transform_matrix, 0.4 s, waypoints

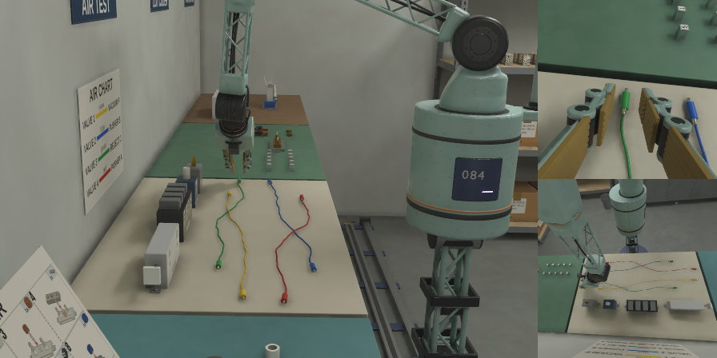R -367 -643 915, -69 5 -73, 6 100 1, 34. Base. Camera 1775 -593 1484, -96 2 -27, 2 100 2
matrix: -0.724 0.064 -0.687 -0.367 0.042 0.998 0.049 -0.643 0.688 0.007 -0.725 0.915; gripper: 0.034
base: 0.000 0.000 0.000

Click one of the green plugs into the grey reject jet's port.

matrix: -0.726 0.054 -0.686 -0.371 0.035 0.999 0.042 -0.643 0.687 0.006 -0.727 0.910; gripper: 0.028
